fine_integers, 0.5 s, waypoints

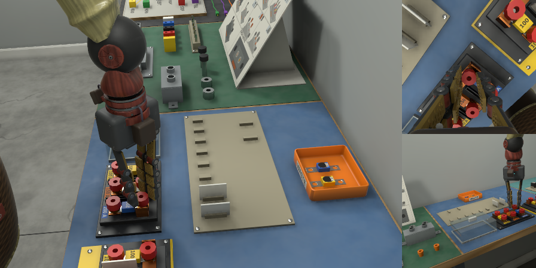R 482 39 60, 0 -1 -100, -58 -82 1, 23. Camera 696 -511 583, -15 81 -57, 99 15 -4
48165,3920,6023,29879,-9513,-31,2345

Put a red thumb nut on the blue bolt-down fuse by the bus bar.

48295,3927,5968,19429,-24689,10,1894
